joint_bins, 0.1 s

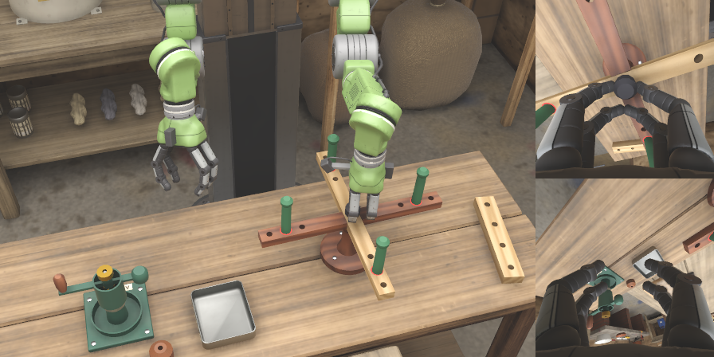R joints 11 -22 34 119 124 144 60, 423 -260 1002, 34 -6 -94, 58 80 16, 55, tips 19 -35 146, 18 36 147, -18 35 146, -18 -35 147. L joints -14 13 31 68 120 148 113, 543 78 951, 0 0 -100, -93 37 0, 24, tips 19 20 146, 18 -20 146, -18 -6 141, -18 5 141. Torso joints 793. Base. Camera 1383 -349 2003, -67 18 -72, 26 97 0

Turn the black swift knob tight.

128 128 128 128 128 128 128 111 128 128 128 128 128 128 128 128 128 128 128 128 127 129 133 120 132 123 87 19 128 128 128 128 128 128 128 128 128 128 128 128 128 128 128 128
